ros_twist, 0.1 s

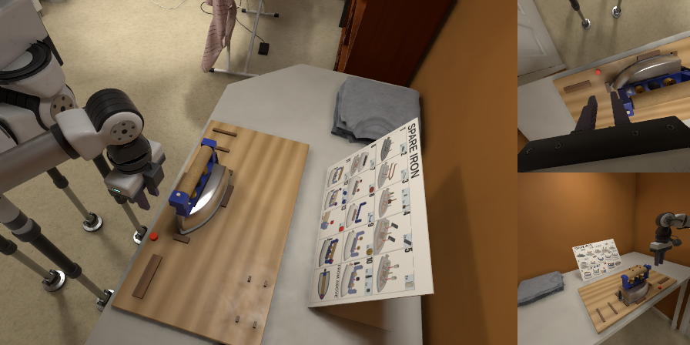R 517 -97 194, 1 0 -100, 8 100 0, 25. Base. Camera 786 -374 752, -10 59 -80, 96 27 7

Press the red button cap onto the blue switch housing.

twist: {linear: {x: -0.044, y: -0.033, z: -0.154}, angular: {x: -0.02, y: -0.03, z: 1.27}}
gripper: {position: 0.025}
cmd_vel: {linear: {x: 0.000, y: 0.000}, angular: {z: 0.00}}
